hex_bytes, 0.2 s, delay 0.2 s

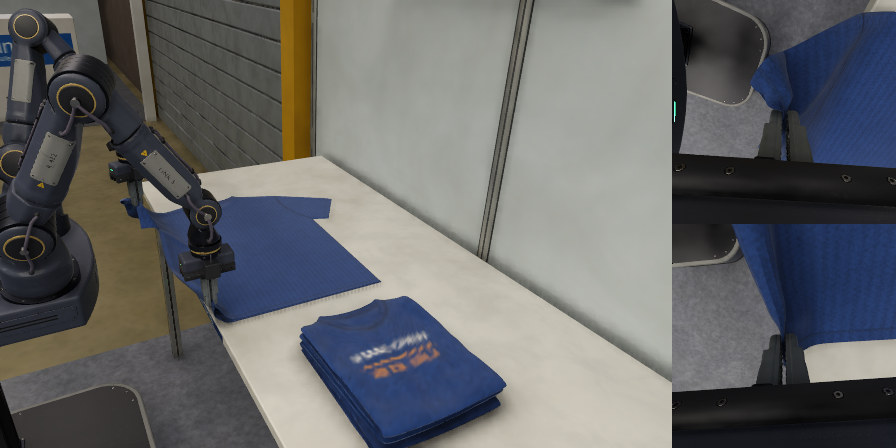R -262 674 976, 0 100 0, 88 0 48, 4. L -545 607 1353, 0 100 0, 70 0 72, 5. Base. Camera 733, 1 44 90, 100 -3 0

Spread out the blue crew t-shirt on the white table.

80B88C7D5800800800F6D7BA9757657F68158E9F63800800800
